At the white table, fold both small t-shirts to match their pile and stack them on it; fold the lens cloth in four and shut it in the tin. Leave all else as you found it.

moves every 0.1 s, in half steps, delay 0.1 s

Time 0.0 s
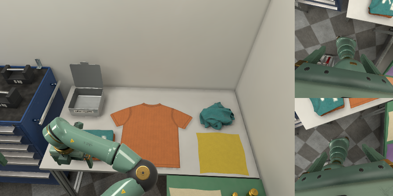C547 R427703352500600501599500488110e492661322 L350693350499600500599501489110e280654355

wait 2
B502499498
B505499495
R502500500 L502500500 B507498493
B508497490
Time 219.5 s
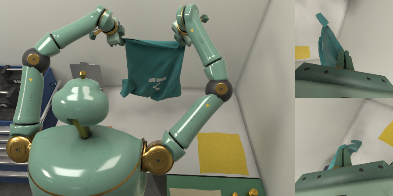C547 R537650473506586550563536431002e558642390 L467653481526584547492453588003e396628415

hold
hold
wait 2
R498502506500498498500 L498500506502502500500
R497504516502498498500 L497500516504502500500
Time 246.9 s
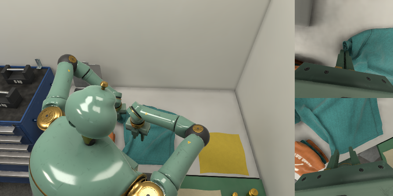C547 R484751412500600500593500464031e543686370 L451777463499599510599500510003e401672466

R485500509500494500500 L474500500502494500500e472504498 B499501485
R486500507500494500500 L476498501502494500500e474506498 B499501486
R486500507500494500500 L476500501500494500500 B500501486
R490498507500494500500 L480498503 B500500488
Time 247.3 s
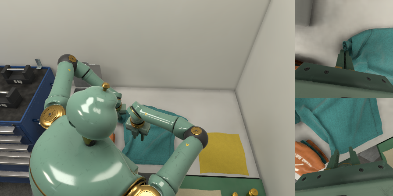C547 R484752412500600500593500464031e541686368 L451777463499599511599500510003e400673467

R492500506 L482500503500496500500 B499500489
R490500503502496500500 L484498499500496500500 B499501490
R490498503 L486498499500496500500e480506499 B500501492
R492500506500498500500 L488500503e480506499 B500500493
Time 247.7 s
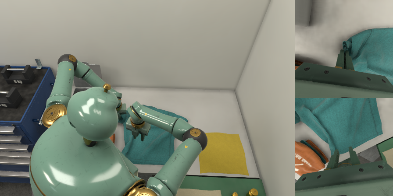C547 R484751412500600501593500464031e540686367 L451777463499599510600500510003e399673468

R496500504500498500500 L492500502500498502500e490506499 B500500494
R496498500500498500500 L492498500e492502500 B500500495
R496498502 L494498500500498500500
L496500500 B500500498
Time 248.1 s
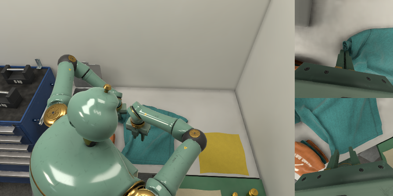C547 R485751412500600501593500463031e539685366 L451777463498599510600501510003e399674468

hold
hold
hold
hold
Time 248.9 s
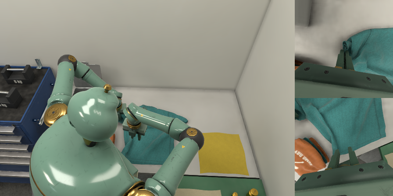C547 R478752414501600508597501474027e536686368 L451777463499599510600500510003e399674468

R443522513518474497500
R445532513518474497500
R453544513514478497500
R465554512510484499500
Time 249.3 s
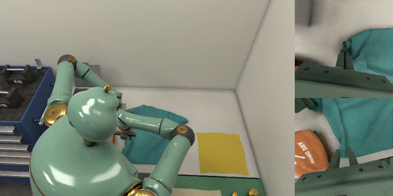C547 R466760417502598520600500492024e528689373 L451777463499599510600500510003e399674468

R481562513506492500500e480546503
R495564514502498500497e486550497
R501558512502500500497
R501548510
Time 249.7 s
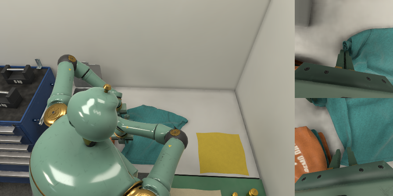C547 R464773420501597522600500496021e524699373 L451777463499599510600500510003e399674468

R500526506
hold
hold
hold
hold
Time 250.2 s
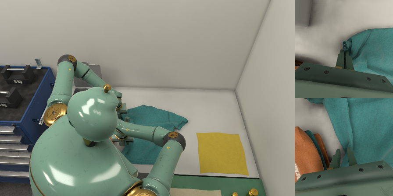C547 R464777420501597523600500496021e523701373 L451777463499599510600500510003e399674468

R494502502
R488506505
R490512505
R496514506
R504514504
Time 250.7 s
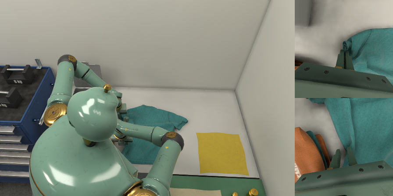C547 R463778422501597523600500496021e521702373 L451777463499599510600500510003e399674468

R510512501
R516506499
R516502499
R510500499
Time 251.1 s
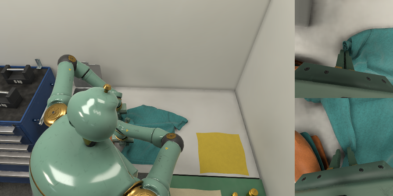C547 R465781422501597523600500496021e522703372 L451777463499599510600500510003e399674468

R504498498
hold
hold
hold
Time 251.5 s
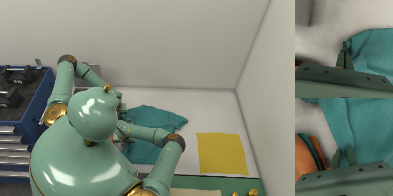C547 R466781422501597523600500496021e523703372 L451777463499599510600500510003e399674468

R498502500
R498504500
R500504500
R502504500
R500504500
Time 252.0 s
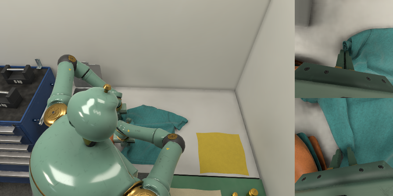C547 R466781422501597523600500496021e522704372 L451777463499599510600500510003e399674468

R500504502
R500504502
R500506500500500500497
R502504500
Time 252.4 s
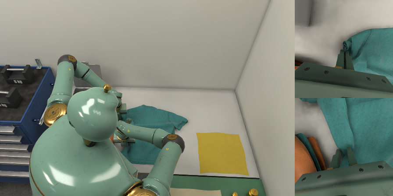C547 R466782422501597523600500496021e522704372 L451777463499599510600500510003e399674468

R502504500500500500495
R504504498
R504504498500500502496
hold
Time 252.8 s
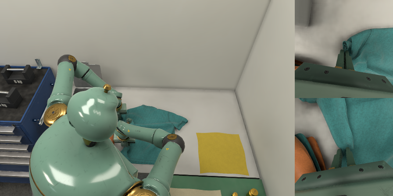C547 R466782422501597523600500496011e523704372 L451777463499599510600500510003e399674468

R504504500500500500497
hold
R504506500500500500497
R504504498
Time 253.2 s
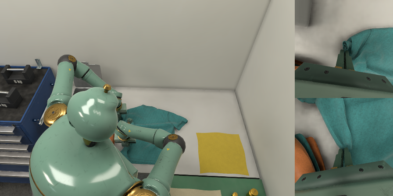C547 R467782422501597523600500496002e523704372 L451777463499599510600500510003e399674468

R504504498
R506506500
hold
R504504498
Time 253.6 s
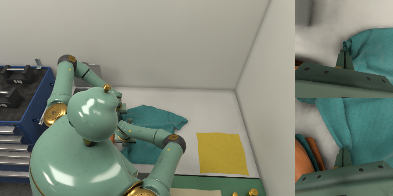C547 R467782422501597523600500496002e524704372 L451777463499599510600500510003e399674468

hold
hold
R502506500
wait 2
R494500500 L500496500
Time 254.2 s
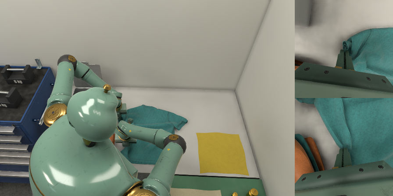C547 R468782422501597523600500496002e524704372 L451777463499599510600500510003e399674468

R486492499 L502492500500500502500e496504500
R480480499500500504500 L504482500500500504500e492506500
R478468497500500506500 L508474498502500506500e498506500
R484466497500500508500 L514468499502500508500e508502500
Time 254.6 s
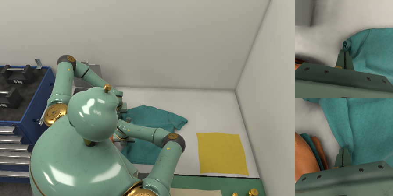C547 R464778422499597523600502496002e523702373 L452774463496599510599503510003e398675468

R492468498500500508500 L520466499500500508500e516500501
R500472498502500508500 L522468499500500508500e520500501
R500474498502500508500 L524470497502500508500e522502503
R502476498499500510500 L528472498502500508500e532502502
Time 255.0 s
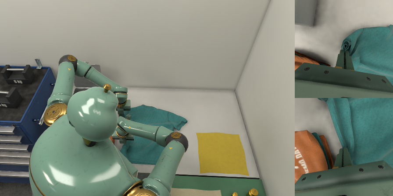C547 R463772422493597523600508496002e526700372 L457767463490599510599509510003e402675469

R506478498499500510500 L530474498499500510500e536502502
R512480499501500510500 L534476498499498510500e538502502
R518486497500500508500 L534484496502500508500
R524486499500500508500 L536484498502500508500
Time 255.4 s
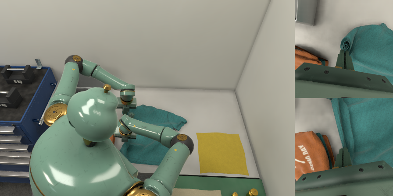C547 R466768422486596523599515496002e532700369 L464762463483598511598516510003e410675469

R526488498500500508500 L536486498500500508500
R522490497502500508500 L530488498500500506500
R518492499502500506500 L522492497502500506500
L512496499
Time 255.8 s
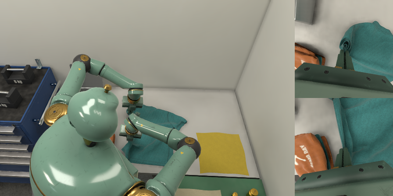C547 R471766421481595524598521496002e538700365 L471759462478597511597521510003e419674468

hold
hold
hold
hold
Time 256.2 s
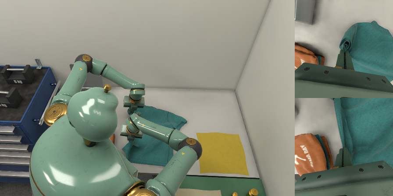C547 R471766421481595524598521496002e538700365 L471759462478597511597521510003e420674468

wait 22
R506498498500500504500 L508498498500500502500
R512498499500500506500 L520498499500500504500
R518498497500500508500 L532500498500500508500
R522500497501500510500 L538502496499500510500
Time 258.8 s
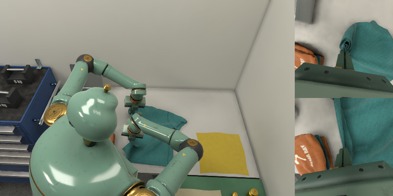C547 R473765421478595524597523496002e540701362 L474759462476596511597523510003e426674467

R524500497501500512500 L542504497501500510500
R524500497501500512500 L542504498501502510500
R524500497499502512500 L542506497501502512500
R524502497499502510500 L540510496503502512500
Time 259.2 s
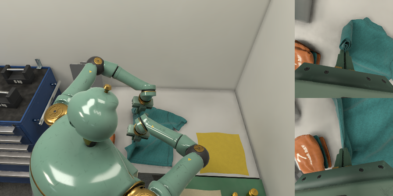C547 R478766421470592524595531496002e546703356 L483760462468594511595531510003e439676463

R524506497501500510500 L538514496505502510500
R522510497501500510500 L536518496505502510500
R520514497499500510500 L534522496505502510500
R520518497500500508500 L534524498505502510500
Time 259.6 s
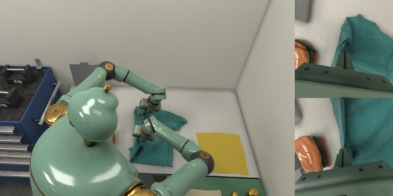C547 R483768420464590524592538495002e549706351 L492764461460591514592539510003e452680456

R520520497502500508500 L532526498505502510500
R520520497501500510500 L530528498503502510500
R520520499501500510500 L528530498502502508500
R516522499500500508500 L524532497502502508500
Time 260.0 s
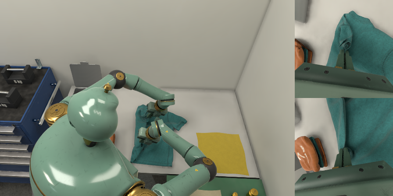C547 R488772420457587525589545496002e551711347 L499770461453587517588546510003e463688447

R514520499500500506500 L518528497502500506500
R508514498502500504500 L512520499502500504500
R504506500 L504512500
R500502500500500502500
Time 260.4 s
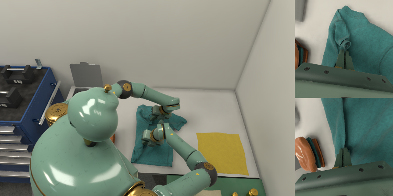C547 R491776420454585525587548496002e551713345 L503775461450585518586549510003e468694441

hold
hold
hold
hold
hold
